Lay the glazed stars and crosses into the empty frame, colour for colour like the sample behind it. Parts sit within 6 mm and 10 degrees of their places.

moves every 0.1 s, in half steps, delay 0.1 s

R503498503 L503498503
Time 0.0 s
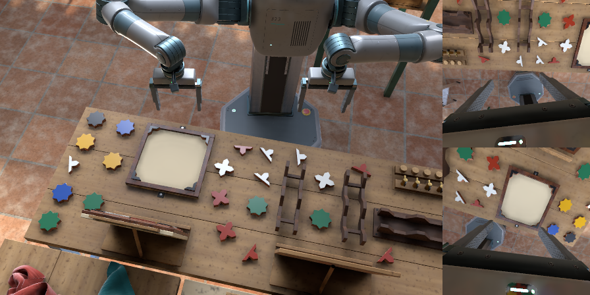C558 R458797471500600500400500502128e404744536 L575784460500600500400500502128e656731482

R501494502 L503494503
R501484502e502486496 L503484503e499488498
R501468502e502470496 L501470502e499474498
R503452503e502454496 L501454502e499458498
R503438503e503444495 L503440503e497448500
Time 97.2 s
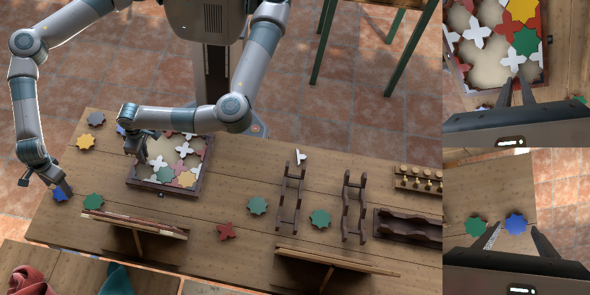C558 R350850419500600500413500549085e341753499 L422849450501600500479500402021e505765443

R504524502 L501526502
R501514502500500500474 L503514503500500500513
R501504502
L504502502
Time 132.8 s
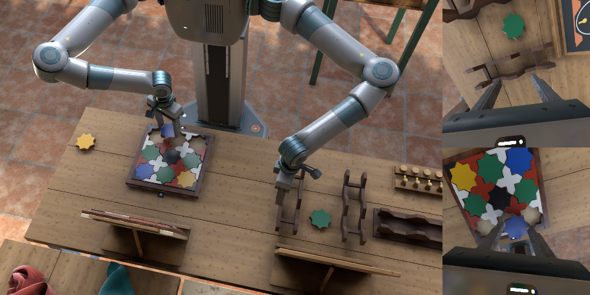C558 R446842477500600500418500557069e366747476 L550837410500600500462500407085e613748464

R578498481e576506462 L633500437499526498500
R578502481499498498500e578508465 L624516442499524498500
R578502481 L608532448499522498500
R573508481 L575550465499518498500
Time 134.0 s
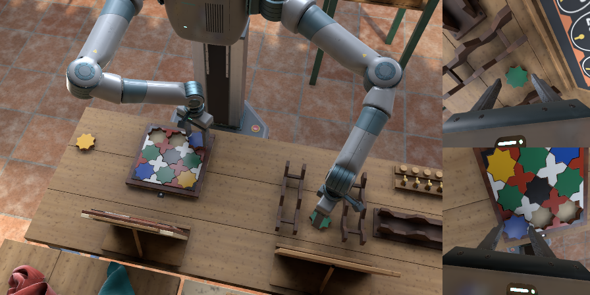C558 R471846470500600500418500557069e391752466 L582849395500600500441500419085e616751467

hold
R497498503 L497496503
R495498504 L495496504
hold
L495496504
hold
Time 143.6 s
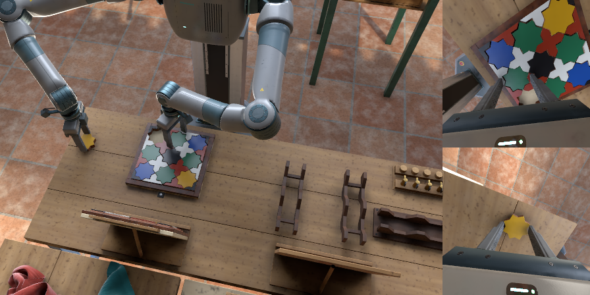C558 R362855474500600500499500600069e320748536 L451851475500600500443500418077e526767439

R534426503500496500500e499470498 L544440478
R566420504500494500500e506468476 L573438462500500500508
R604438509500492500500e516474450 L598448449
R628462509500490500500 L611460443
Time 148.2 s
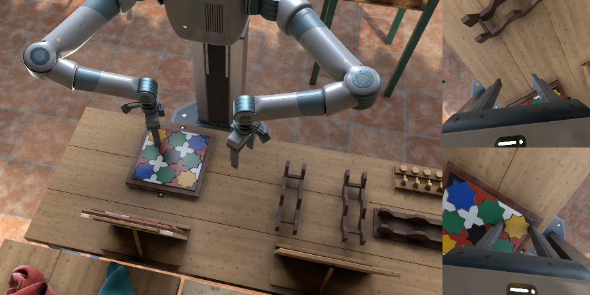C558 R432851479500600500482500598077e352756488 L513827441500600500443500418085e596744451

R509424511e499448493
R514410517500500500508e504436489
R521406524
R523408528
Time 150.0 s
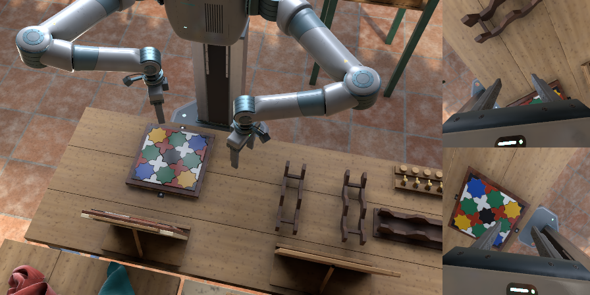C558 R438822485500600500482500598085e356737484 L513827441500600500443500418085e596744451

done
